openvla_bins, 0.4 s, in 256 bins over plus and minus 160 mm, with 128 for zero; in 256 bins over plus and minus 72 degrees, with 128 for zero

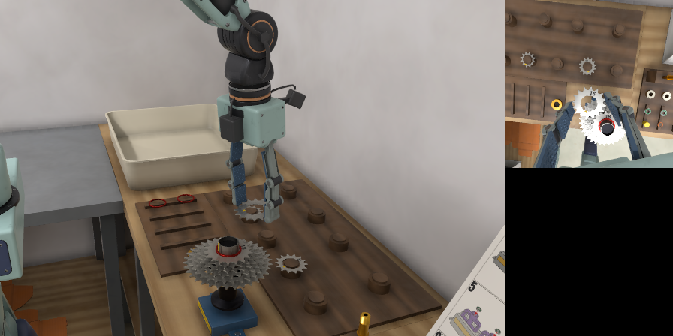R 4 56 826, 4 89 46, 68 31 -66, 67. Base. Camera 574, 3 -91 -41

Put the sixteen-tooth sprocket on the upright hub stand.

97 151 82 130 112 120 113 128 128 128
